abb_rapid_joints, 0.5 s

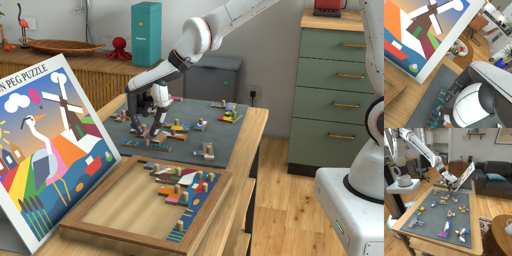R joints 26 12 115 17 21 -35, 613 -218 822, 1 0 -100, 97 -26 1, 4, tips 21 48 177, 22 85 178, 9 62 105, -14 58 93, -30 55 84. Torso joints 364. Base. Camera 555 983 1301, -5 -93 -37, -100 4 3
MoveAbsJ [26.0,11.5,114.6,16.7,21.0,-35.1], vmax, fine, tool0;
g_MoveTo 3.8;
Set_thumb [21.0,48.3,176.9];
Set_index [22.2,84.6,178.0];
Set_middle [8.8,62.3,105.1];
Set_ring [-13.8,57.6,93.3];
Set_little [-30.1,55.3,84.4];
Set_torso [363.8];
Set_base [0.0,0.0,0.0];

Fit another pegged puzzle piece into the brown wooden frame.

MoveAbsJ [26.0,13.4,115.6,21.2,17.9,-38.2], vmax, fine, tool0;
g_MoveTo 4.2;
Set_thumb [21.0,48.2,176.1];
Set_index [22.2,85.4,178.0];
Set_middle [8.7,62.4,105.2];
Set_ring [-13.9,57.6,93.0];
Set_little [-29.7,55.3,84.3];
